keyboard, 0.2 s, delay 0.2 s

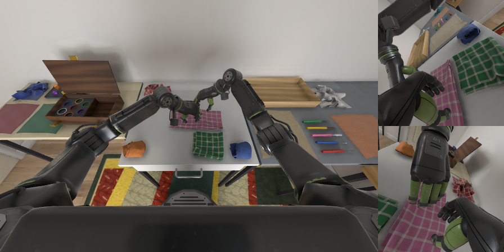R 77 518 477, -2 100 -6, -97 0 25, 40, tips 15 19 125, 21 74 125, 4 75 125, -12 75 121, -27 77 109. L 10 517 396, 0 99 14, -97 4 -24, 40, tips 15 -20 124, 21 -74 125, 4 -75 125, -12 -75 121, -27 -77 109. Base. Head 0 55. Camera 1363, 0 82 57, 100 0 0

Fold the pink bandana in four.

R> a9 f5 w5 q4 L> d9 f5 w4 e4 j1
